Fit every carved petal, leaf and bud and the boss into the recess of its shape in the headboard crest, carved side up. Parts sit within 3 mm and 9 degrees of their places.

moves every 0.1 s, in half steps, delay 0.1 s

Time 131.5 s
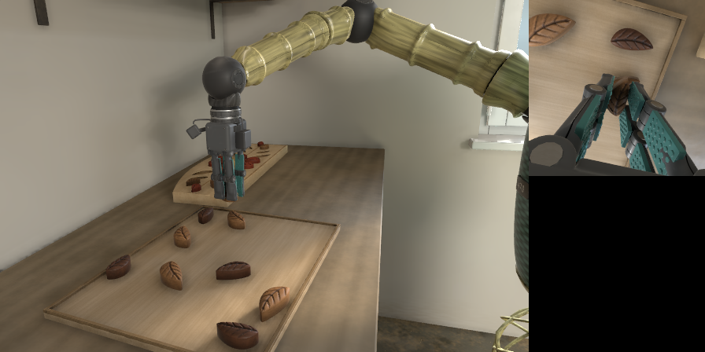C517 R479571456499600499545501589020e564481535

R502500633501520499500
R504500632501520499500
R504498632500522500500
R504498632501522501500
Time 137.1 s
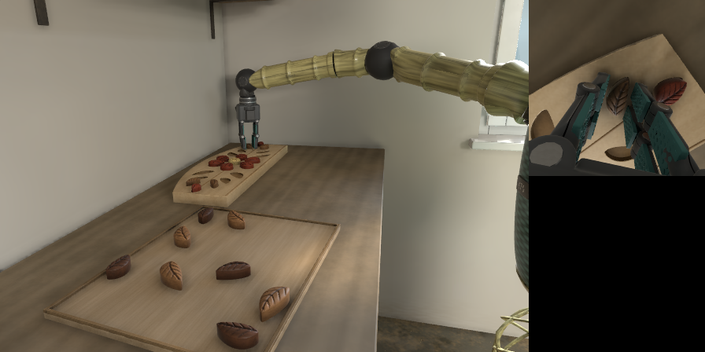C517 R484582621500600500597500523029e593508571

R501454477
R502446441500498500500
R501454405500494500511
R500474378500490500500
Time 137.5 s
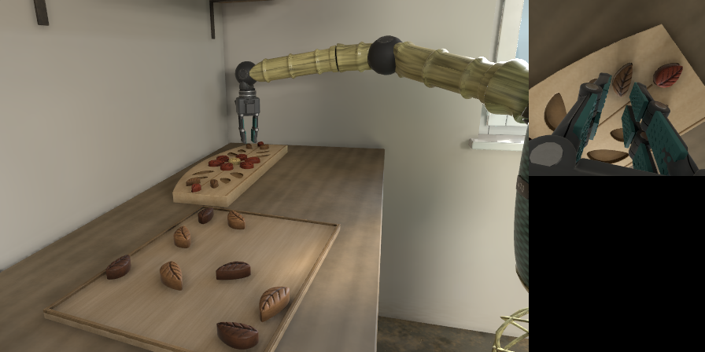C517 R484575616500600500597500524026e596503572

R502490366500484500500
R504496361499480499500
R502498360499476499500e511486500
R501500361499470499500
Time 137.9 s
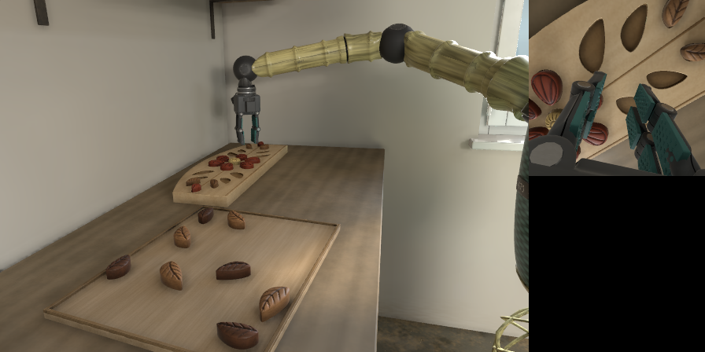C517 R484571588499600501594500534037e603495573

R501500361499468499500
R502498360499468499500
R502500360499468499500
R501500361497466500500
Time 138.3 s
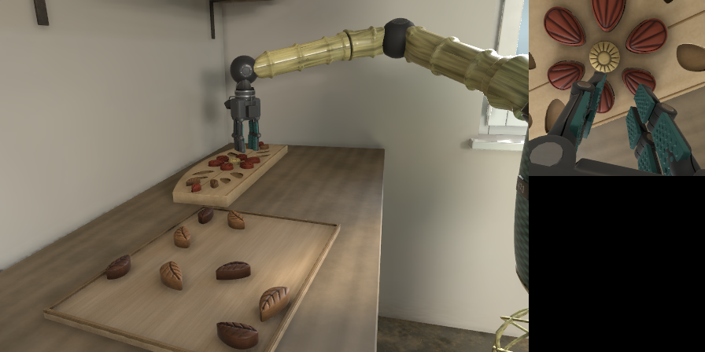C517 R485571557500600501583500555037e602491571

R501500361497466500500
R501498361499468499500
R499500360500468500500e457490469
R499500360499468501500
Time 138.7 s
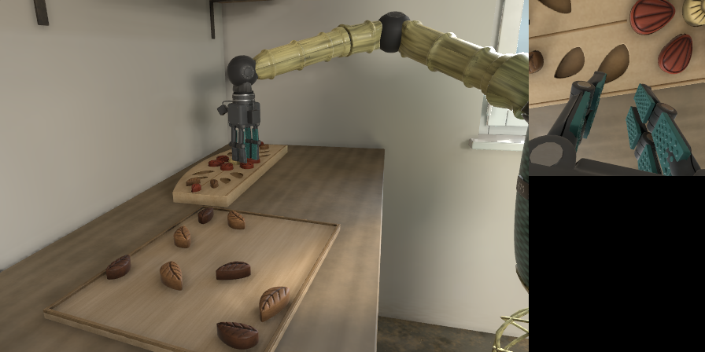C517 R485571527500600501567500574037e595487566

R502500363499468499500
R502500363499466499500
R501500361499466499500
R501500361497468500500
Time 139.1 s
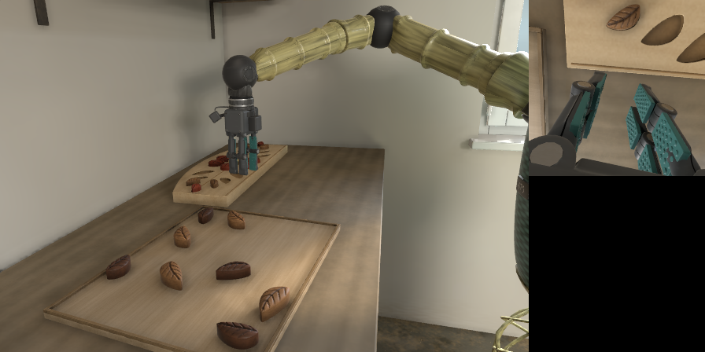C517 R485571496500600501547499589037e584484557

R501500364499470501500
R502502363500468500500e439498439
R502500363499468499500
R501500364499468499500
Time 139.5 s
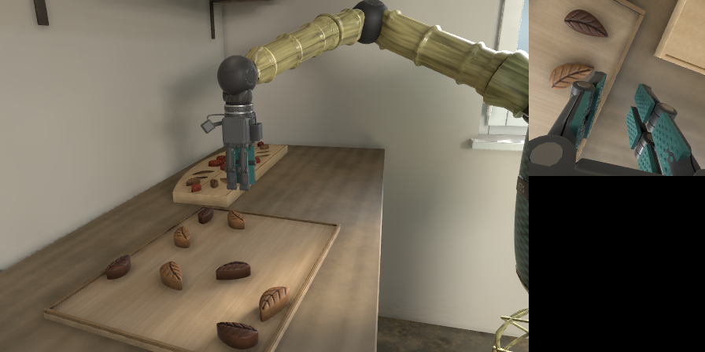C517 R485571466500600501523499597037e571482543

R501500364499468501500
R501500361499468501500
R501502364500470500500
R502502366499472501500
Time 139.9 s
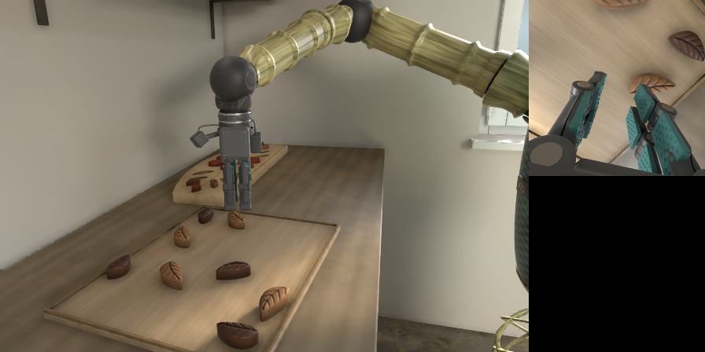C517 R485571435500600501498499600037e557481525

R502510371497478500500
R502522383497482500500
R499528409499488501500
R500526439499492501500
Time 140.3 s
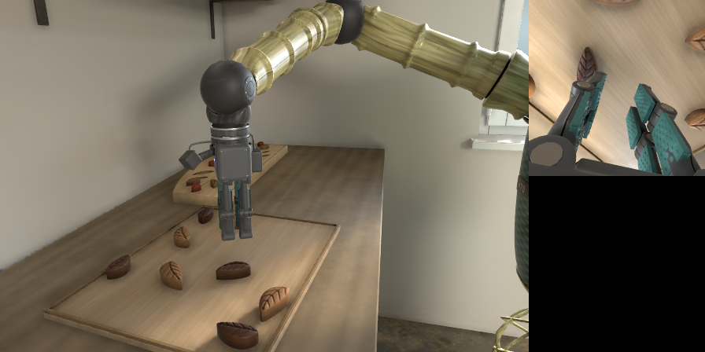C517 R485574407500600500480500598037e546483504

R501518469
R499508490
R499502501500500500500
hold
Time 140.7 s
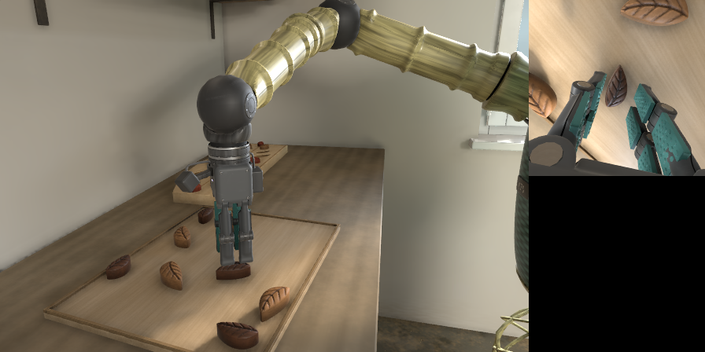C517 R485578398500600500477500597037e543485497

R500500500
hold
hold
R501500501e500506506
hold
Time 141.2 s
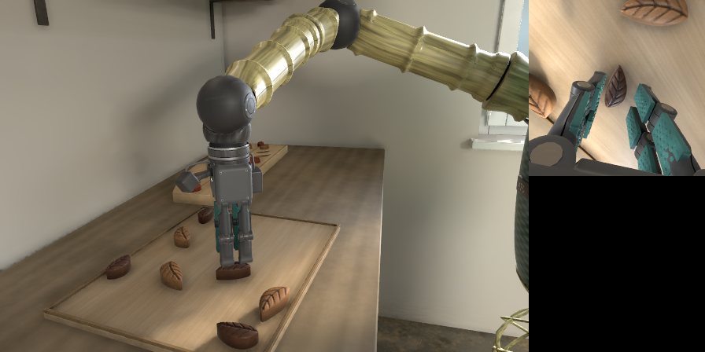C517 R485578398500600500477500597037e543485497

hold
hold
R503510500
R506522500
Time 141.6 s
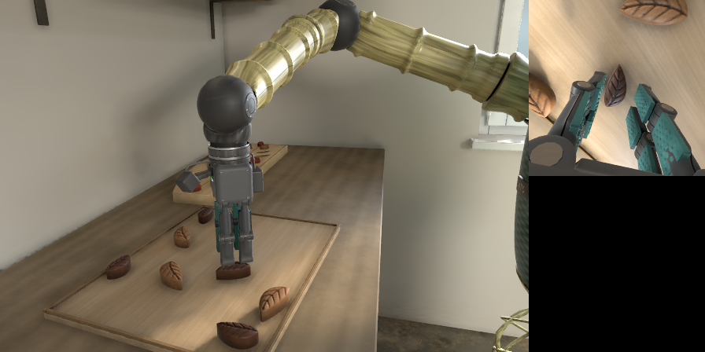C517 R485578398500600500477500597037e543486498

R504528499
R503526497
R501518499
R500512500500500500481
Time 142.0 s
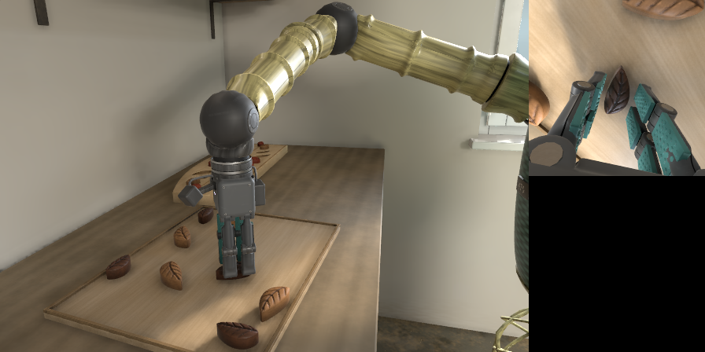C517 R486584398500600500477500597037e542488498

hold
hold
hold
R500498500
R500484500
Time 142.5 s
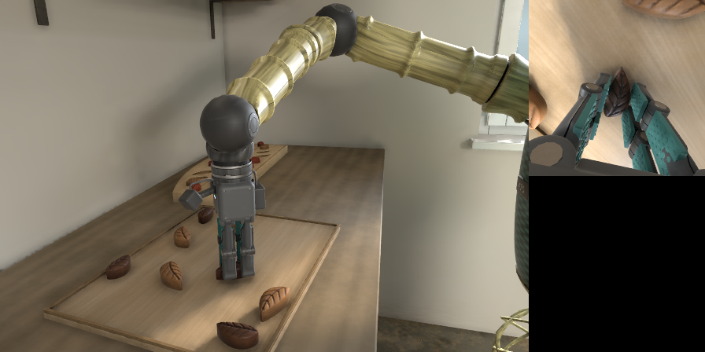C517 R486585398500600500477500597025e542489498

R498466504500500500490
R495446524
R489438549500498500500
R478454581500496500500
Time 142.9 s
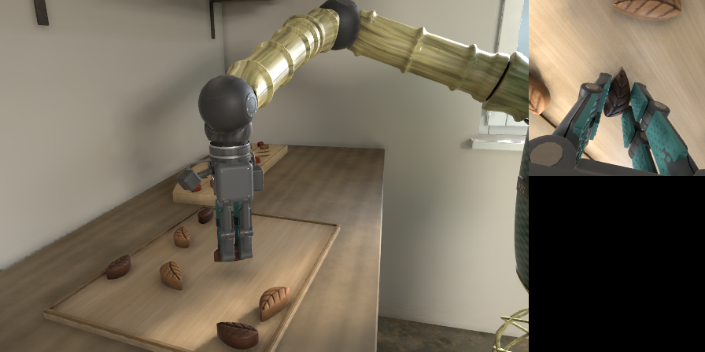C517 R485576402500600500477500597025e544486500

R470476608500494500500
R466492621500490500500
R466498621500490500500
R467498619500490500500
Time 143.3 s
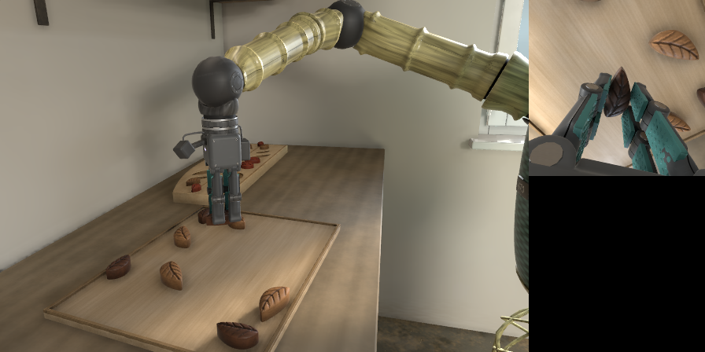C517 R479571426500600499471500596025e550485516

R467498619503488500500
R466498621503488500500
R466500621500488500500
R466500621500488500500
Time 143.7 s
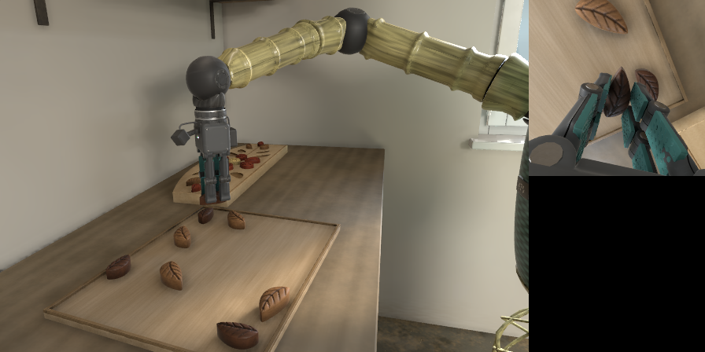C517 R471571453500600500462500593025e558488530

R466500621501488501500
R466500621501488501500
R467498619501488501500e524522540
R467498619500490500500e520526536
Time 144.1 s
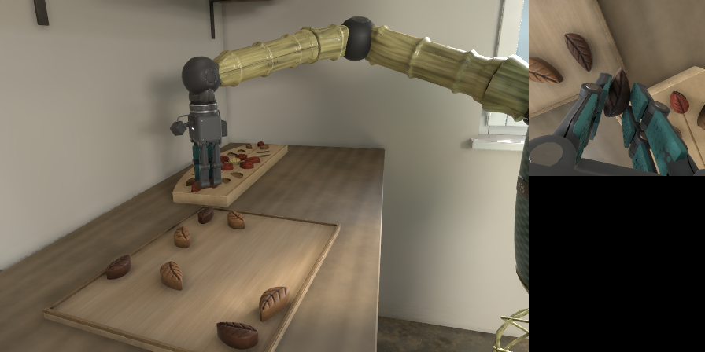C517 R464571480500600499454500589025e564493542

R466500621500490500500
R466502618501488501500
R466502615501488501500
R469508607501490501500
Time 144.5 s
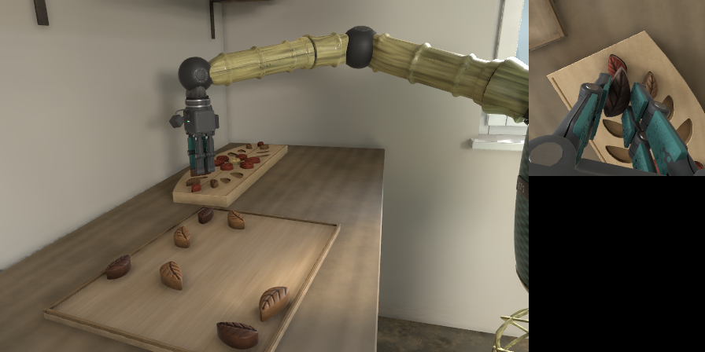C517 R457572507500600499446501584025e568498548

R474516594503492500500
R480518566503494500500
R488512536
R495506515
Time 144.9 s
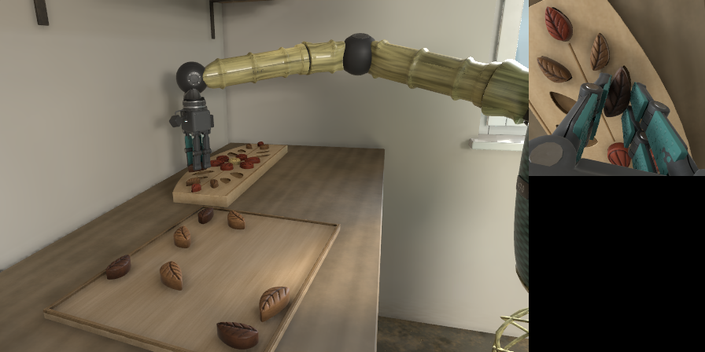C517 R451575526501600499442501581025e568503550

R498502504501500501500
R500500497
hold
hold
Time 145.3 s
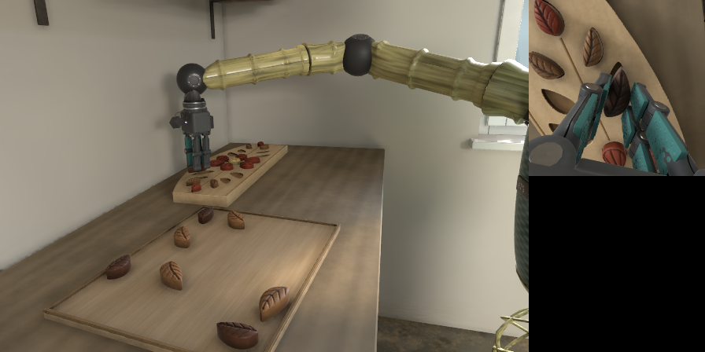C517 R451576527500600500441500581025e568503551

hold
hold
R500498497
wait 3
R501512499
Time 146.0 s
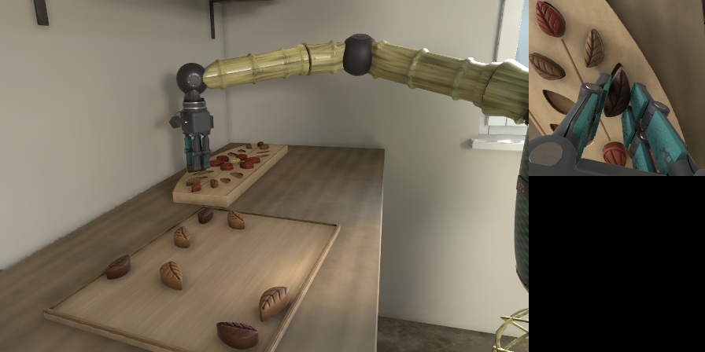C517 R451575527500600500441500581025e568503550

R503524497500498500500
R501526499
R500520500
R499512499
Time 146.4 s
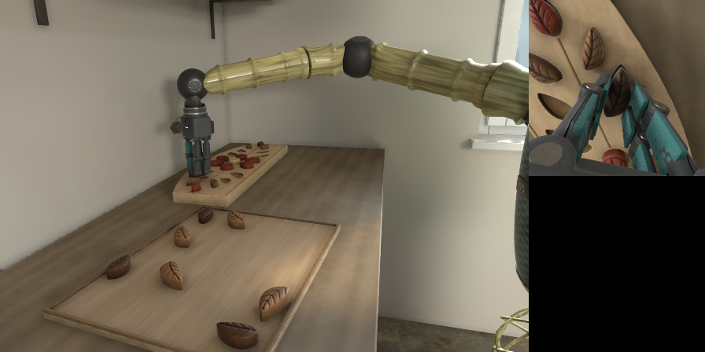C517 R451580527500600500441500581025e568505551

R497508497
R500504497
R504504499
R503506503
